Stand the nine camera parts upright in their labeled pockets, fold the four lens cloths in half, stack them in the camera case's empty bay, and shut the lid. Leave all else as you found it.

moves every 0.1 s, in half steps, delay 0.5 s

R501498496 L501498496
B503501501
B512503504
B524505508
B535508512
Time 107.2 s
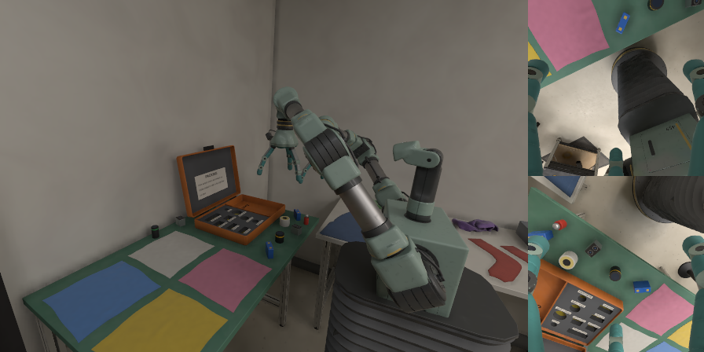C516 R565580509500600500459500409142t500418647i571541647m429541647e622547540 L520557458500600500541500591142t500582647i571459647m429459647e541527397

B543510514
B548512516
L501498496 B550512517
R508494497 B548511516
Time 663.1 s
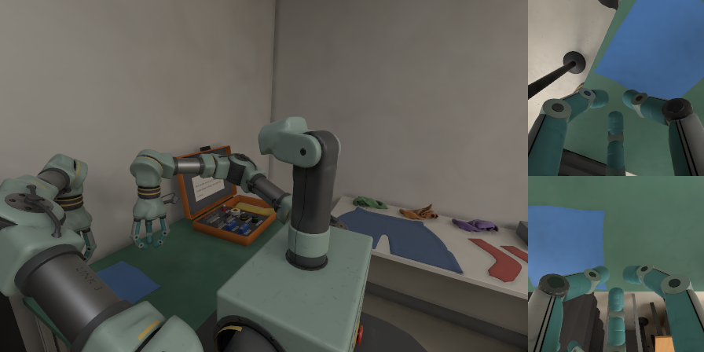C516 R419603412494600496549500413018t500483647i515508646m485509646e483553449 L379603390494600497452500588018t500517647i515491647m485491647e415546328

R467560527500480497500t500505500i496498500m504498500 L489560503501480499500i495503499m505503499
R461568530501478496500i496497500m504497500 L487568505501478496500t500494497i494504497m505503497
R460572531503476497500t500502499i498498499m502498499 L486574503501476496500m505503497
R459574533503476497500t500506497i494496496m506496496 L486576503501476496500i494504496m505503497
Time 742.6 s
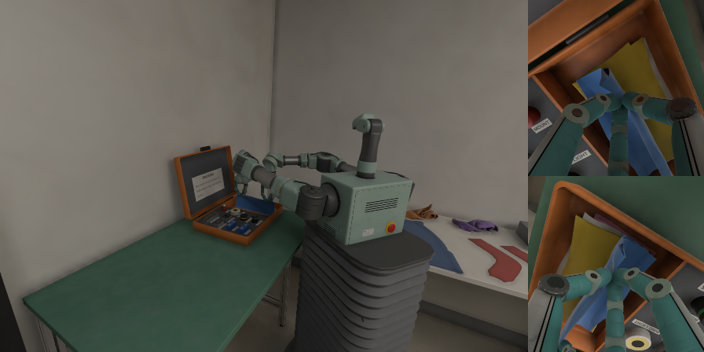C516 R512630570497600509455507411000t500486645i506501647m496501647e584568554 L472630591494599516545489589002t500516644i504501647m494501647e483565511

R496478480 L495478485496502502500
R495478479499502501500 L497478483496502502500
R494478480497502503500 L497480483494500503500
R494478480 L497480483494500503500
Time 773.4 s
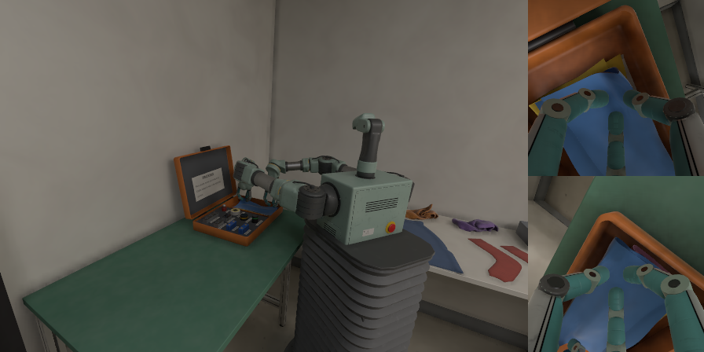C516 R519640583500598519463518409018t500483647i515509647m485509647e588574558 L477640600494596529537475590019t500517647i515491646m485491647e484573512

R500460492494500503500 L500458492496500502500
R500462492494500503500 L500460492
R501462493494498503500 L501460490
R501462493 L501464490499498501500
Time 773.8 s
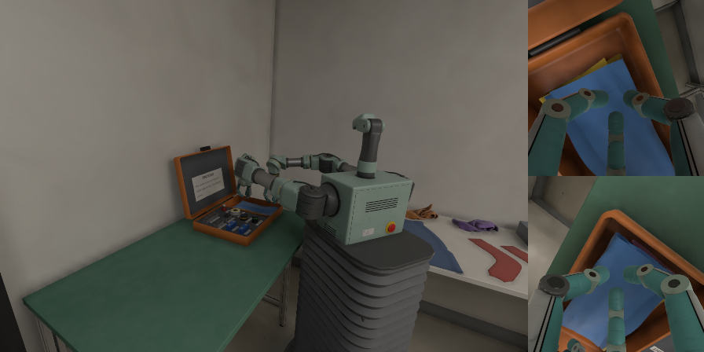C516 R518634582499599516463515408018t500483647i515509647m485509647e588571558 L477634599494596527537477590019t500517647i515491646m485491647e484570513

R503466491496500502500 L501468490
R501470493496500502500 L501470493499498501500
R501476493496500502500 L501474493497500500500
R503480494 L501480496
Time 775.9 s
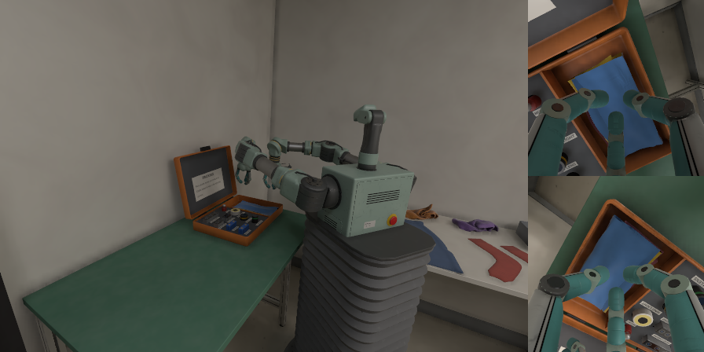C516 R517611580496599510463508407018t500483647i515509647m485509647e588555557 L476611597492597524536481591019t500517647i515491646m485491647e486552512

hold
R511496500499500501500t500493500i506503500m494503500 L505490491500496500500t500507500i506497500m494497500
R518494501499502501500t500485500i513507500m487507500 L507484490500492500500t500515500i513493500m487492500
R528494505t500481500i517510500m483510500 L509478484499488501500t500522500i520489500m481489500
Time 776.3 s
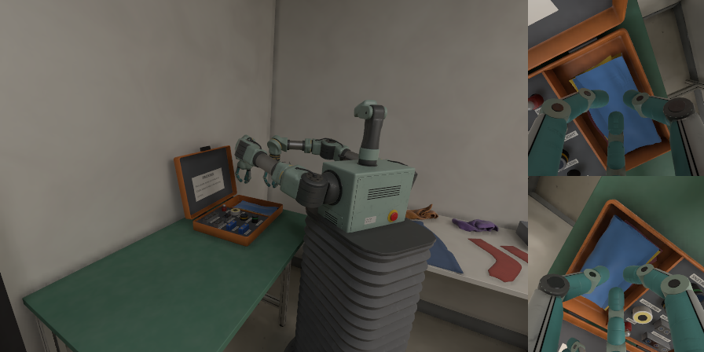C516 R517609580496599510463508407018t500483647i515509647m485509647e588552557 L475610597492597524536481591019t500517647i515491646m485491647e486549512

R537492504499504501500 L511474480499484501500t500524500i522488500m479488500
R547492508 L513470477499480501500t500516500
R555490508497506500500 L513464474501478501500
R565490512497506500500 L515460470501474501500m496498500
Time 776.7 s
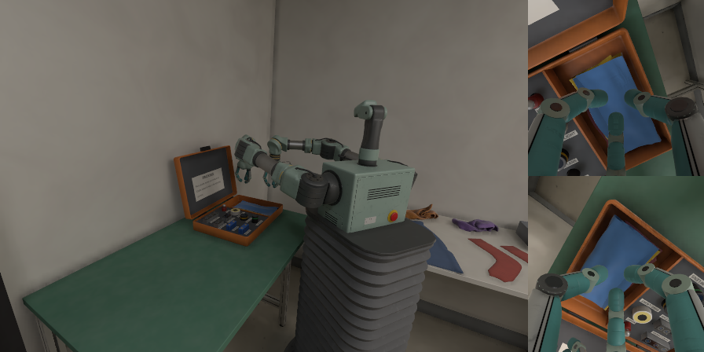C516 R517609580496599509463507407025t500479647i518510647m483510647e589552557 L476609597492597523536481591025t500521647i517490646m482490647e486549512

R573488513497508500500 L514456464500470503500
R580488514496508502500 L517452461499466501500
R580486514496508502500 L517446461499464501500
R581488516496508502500 L514440458501460501500
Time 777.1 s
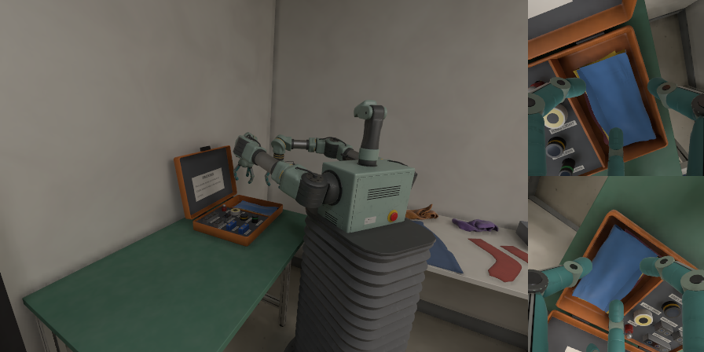C516 R523608581495600509461506408059t500463647i532519647m468519647e594551561 L477605594490597522527481595075t500547647i539478647m461478647e484546510

R580488514497508500500 L510438457503456503500
R580488514497508500500 L501436458506454503500
R580486514497508500500 L493436461506454503500
R580486514499508501500 L485434464509456503500
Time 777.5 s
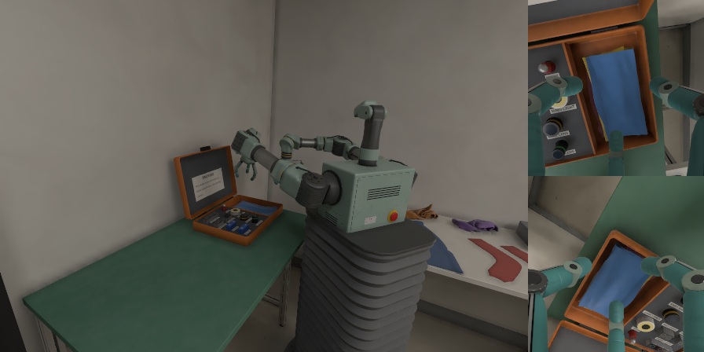C516 R533607583496600508457505410060t500463647i533519647m467519647e606549567 L478599589485597521513481597079t500548647i541477646m459476647e483540506

R580488514497508503500 L476434467510456504500
R578488516496508502500 L468434470514458505500
R578488516496508502500 L459436473517458505500
R571488515497508500500 L451438476519460506500
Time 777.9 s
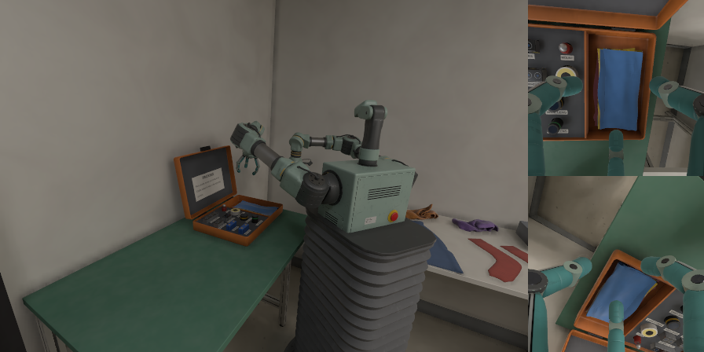C516 R546606586495600506453503412060t500463647i533519647m467519647e619548572 L479590582479596518489480597079t500548647i541476646m459476647e482532501

R565490512 L446438479519460506500
R554490509497504500500 L441438481520460508500
R544492508499504501500 L440440482521460506500
R533494506 L437440485523460508500
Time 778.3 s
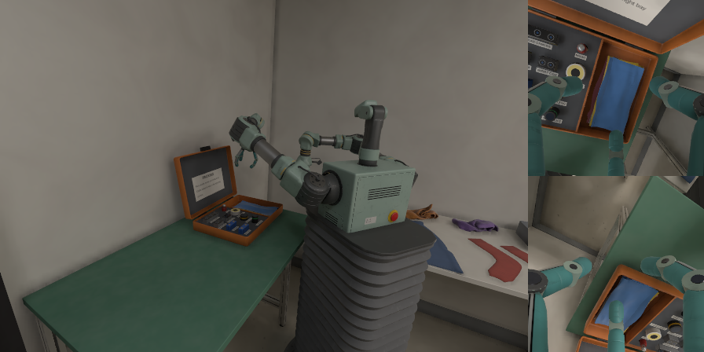C516 R561604589494600504449501414060t500463647i533519647m467519647e633547575 L475577576472594518462472588079t500548647i541476646m459476647e482526496

R523494502500502500500 L433444487523460508500
L426450494522462509500
L418460503522466509500
L411478516519472509500
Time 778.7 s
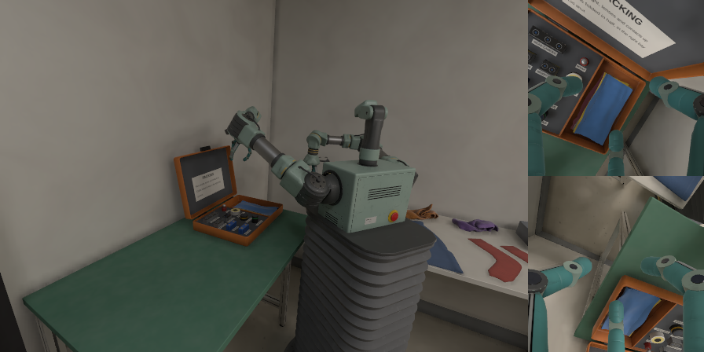C516 R571602591494600503446499416060t500463647i533519647m467519647e644547576 L465567573464591521444461573079t500548647i541476646m459476647e481522491

R501498499 L407494526516480509500
L413506531513486509500
L423512532510490510500
L434514529509494508500
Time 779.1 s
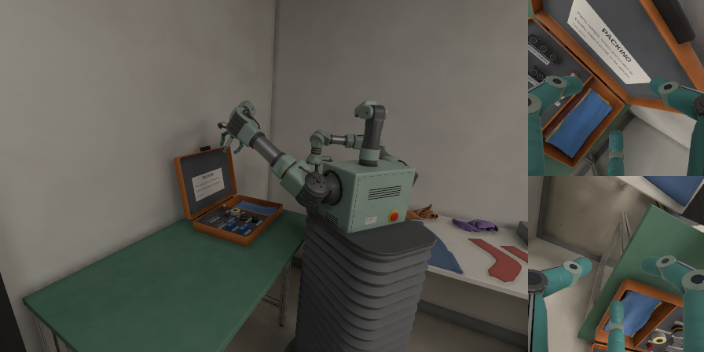C516 R575602592493600503445499417060t500463647i533519647m467519647e648547576 L454559572457587523432451555079t500548647i541476646m459476647e481520488

L447518524507496507500
L464526515506496505500
L480534506
L493536502
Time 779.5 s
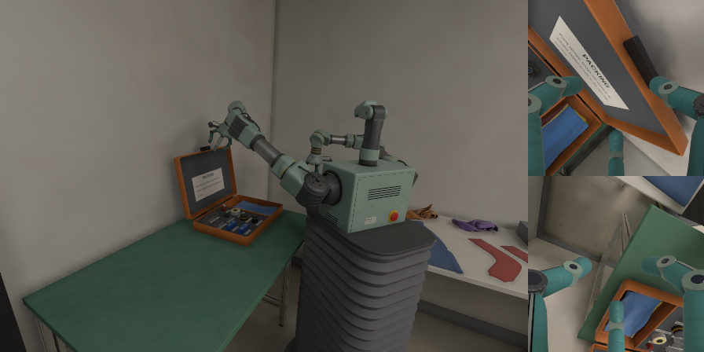C516 R575602592494600503445499417060t500463647i533519647m467519647e648546576 L437557577449582525428443539079t500548647i541476646m459476647e481523493

L500530497
L503522497
L506514497
L506506497
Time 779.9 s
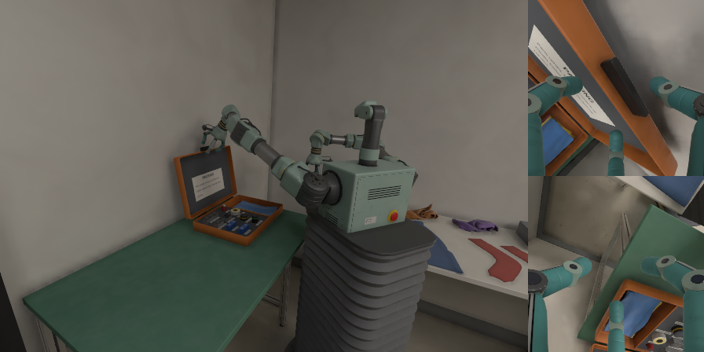C516 R575602592494600503445499417060t500463647i533519647m467519647e648546576 L428561581446580527429439535079t500548647i541476646m459476647e483529499

hold
hold
hold
hold
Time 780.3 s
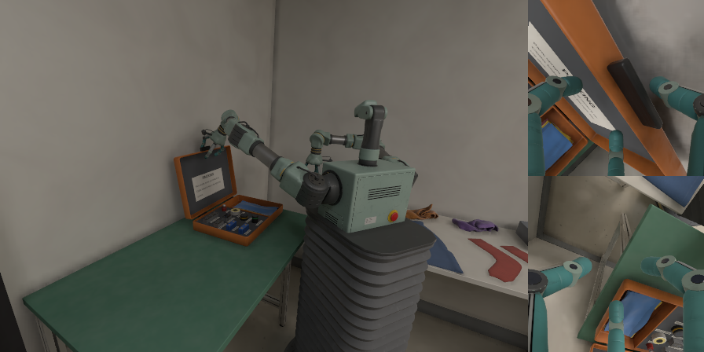C516 R575602592494600503445499417060t500463647i533519647m467519647e648546576 L427567582445579527429439534079t500548647i541476646m459476647e481532499

hold
R500498497
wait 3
L507496496t500496500i496502500m504502500
L510492493499500499500t500488500i489506500m511506500
L514490491t500488500
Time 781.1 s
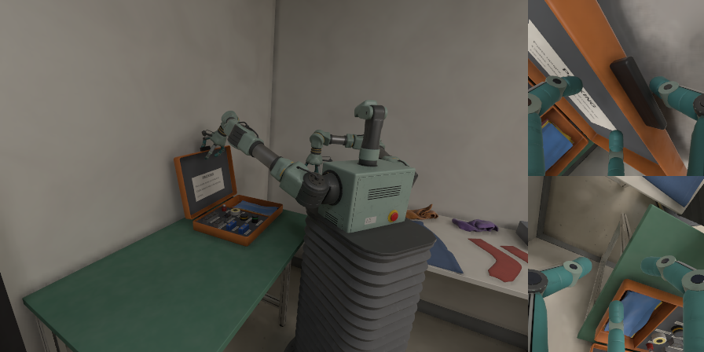C516 R575602592494600503445499417060t500463647i533519647m467519647e648546576 L427567582445579527429439534079t500548647i541476646m459476647e480533498

L515486490498500496500t500501500i490505500m510506500
L519486488498500496500t500496498i496502498m505503498
L522484488497500494500t500487496i488507495m513507495
L526482486497500494500t500476493i479512490m521512490
L531482485497500492500t500479493i479512490m521512490
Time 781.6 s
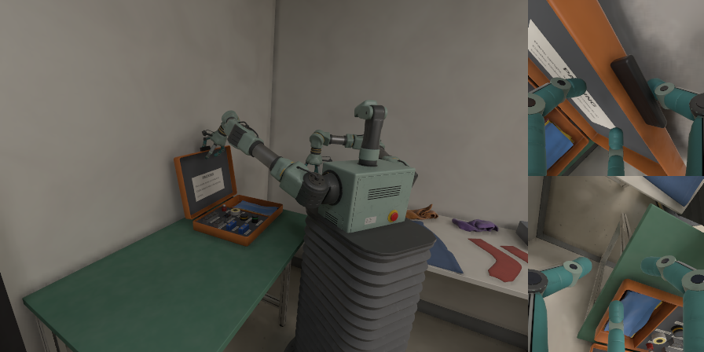C516 R575602592494600503445499417060t500463647i533519647m467519647e648546576 L427567581445579527429439535066t500542647i535480647m465480647e480532498

L535482483495500490500t500480494i482511492m518511492
L538478480495500490500t500510506i516492508m483492508
L544476476494500489500t500512506i521492508m479491508
L550476473495500487500t500514505i522492507m477491506
